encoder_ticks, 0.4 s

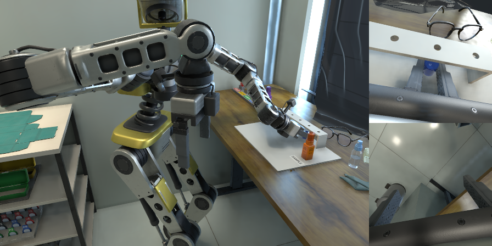R joints 33 101 -14 128 -71 99 -145, 282 -370 287, 0 0 -100, 0 100 0, 110. L joints 50 39 -86 99 -1 -89 -71, 515 265 29, 68 50 -53, 60 -80 0, 22. Torso joints 385. Base. Camera 451 -810 569, -36 82 -44, 92 38 -3
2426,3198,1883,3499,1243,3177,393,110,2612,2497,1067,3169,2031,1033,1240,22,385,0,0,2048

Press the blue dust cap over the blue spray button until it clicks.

2426,3198,1883,3499,1243,3176,393,110,2603,2500,1067,3264,2023,940,1242,0,385,0,0,2048
